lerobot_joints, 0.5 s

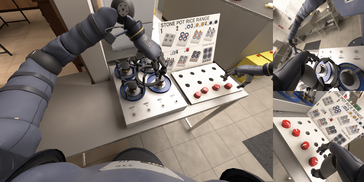R joints 88 71 -100 66 127 -57 -62, 560 -501 60, -1 0 -100, 73 68 -1, 57, tips 15 11 124, 24 83 125, 7 82 126, -10 40 66, -21 39 59. L joints 81 23 -64 94 106 -84 -47, 468 -12 206, 9 -4 -100, 43 90 1, 96, tips 15 15 120, 21 -94 128, 4 -114 124, -12 -100 122, -28 -99 105. Torso joints 645. Base. Camera 123 6 526, 58 5 -82, 9 -100 0
{"right_j1.pos": 87.9, "right_j2.pos": 71.3, "right_j3.pos": -100.4, "right_j4.pos": 65.7, "right_j5.pos": 127.2, "right_j6.pos": -57.2, "right_j7.pos": -62.0, "right_grip.pos": 59, "right_thumb_x.pos": 15.2, "right_thumb_y.pos": 10.7, "right_thumb_z.pos": 124.1, "right_index_x.pos": 24.2, "right_index_y.pos": 82.6, "right_index_z.pos": 125.5, "right_middle_x.pos": 6.6, "right_middle_y.pos": 82.2, "right_middle_z.pos": 125.6, "right_ring_x.pos": -9.7, "right_ring_y.pos": 40.5, "right_ring_z.pos": 65.8, "right_little_x.pos": -21.1, "right_little_y.pos": 39.2, "right_little_z.pos": 59.4, "left_j1.pos": 80.8, "left_j2.pos": 23.5, "left_j3.pos": -63.7, "left_j4.pos": 93.9, "left_j5.pos": 105.8, "left_j6.pos": -83.7, "left_j7.pos": -46.6, "left_grip.pos": 100, "left_thumb_x.pos": 15.0, "left_thumb_y.pos": 15.4, "left_thumb_z.pos": 120.1, "left_index_x.pos": 20.6, "left_index_y.pos": -93.7, "left_index_z.pos": 127.5, "left_middle_x.pos": 3.9, "left_middle_y.pos": -114.1, "left_middle_z.pos": 123.6, "left_ring_x.pos": -12.1, "left_ring_y.pos": -99.6, "left_ring_z.pos": 121.6, "left_little_x.pos": -27.9, "left_little_y.pos": -99.2, "left_little_z.pos": 105.1, "t1.pos": 644.7, "forward.pos": 0.0, "left.pos": 0.0, "turn_left.pos": 0.0}

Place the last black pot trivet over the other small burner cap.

{"right_j1.pos": 88.0, "right_j2.pos": 71.4, "right_j3.pos": -100.4, "right_j4.pos": 66.0, "right_j5.pos": 127.2, "right_j6.pos": -57.2, "right_j7.pos": -61.8, "right_grip.pos": 60, "right_thumb_x.pos": 15.3, "right_thumb_y.pos": 10.0, "right_thumb_z.pos": 124.1, "right_index_x.pos": 24.2, "right_index_y.pos": 83.1, "right_index_z.pos": 125.5, "right_middle_x.pos": 6.6, "right_middle_y.pos": 83.2, "right_middle_z.pos": 125.6, "right_ring_x.pos": -9.8, "right_ring_y.pos": 40.5, "right_ring_z.pos": 65.9, "right_little_x.pos": -21.7, "right_little_y.pos": 38.9, "right_little_z.pos": 59.5, "left_j1.pos": 78.7, "left_j2.pos": 13.7, "left_j3.pos": -68.2, "left_j4.pos": 82.6, "left_j5.pos": 100.6, "left_j6.pos": -78.4, "left_j7.pos": -52.7, "left_grip.pos": 93, "left_thumb_x.pos": 12.3, "left_thumb_y.pos": 9.3, "left_thumb_z.pos": 121.2, "left_index_x.pos": 20.5, "left_index_y.pos": -93.5, "left_index_z.pos": 127.6, "left_middle_x.pos": 4.4, "left_middle_y.pos": -95.9, "left_middle_z.pos": 126.3, "left_ring_x.pos": -12.2, "left_ring_y.pos": -99.4, "left_ring_z.pos": 121.6, "left_little_x.pos": -27.9, "left_little_y.pos": -99.2, "left_little_z.pos": 105.2, "t1.pos": 644.6, "forward.pos": 0.0, "left.pos": 0.0, "turn_left.pos": 0.0}
